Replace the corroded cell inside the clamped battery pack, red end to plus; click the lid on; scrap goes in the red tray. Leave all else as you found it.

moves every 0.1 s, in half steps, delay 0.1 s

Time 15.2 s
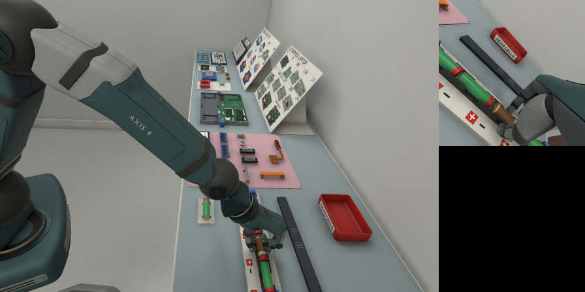C534 R533631344500600495600500505010t515528624i515563626m507543574e436523342

Rt500503501i500499500
Rt500504500
Rt500499500i500498499
Rt500504499i501490498m500500499
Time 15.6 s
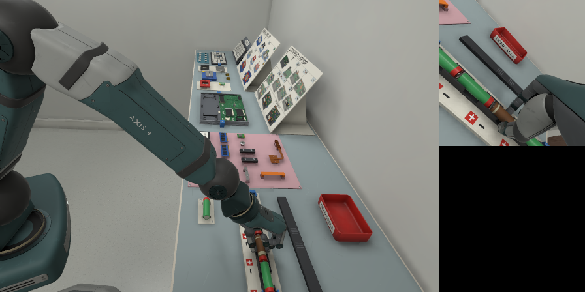C534 R534631344500600495600500505007t515531625i515562626m507543574e436523342

Rt501508497i502485496m500500497
Rt502513496i503483495
Rt501512496m500500497
Rm500500497
R498498500m500500497
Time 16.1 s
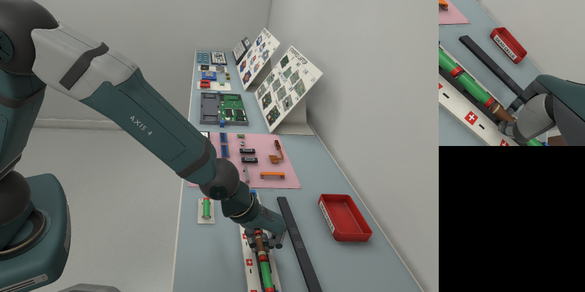C534 R534631344500600495600500505005t515532624i516559626m507544571e436523342

R498494500m500500497
R500490500m500500497
R500480500
R500468502i502486495m500500497
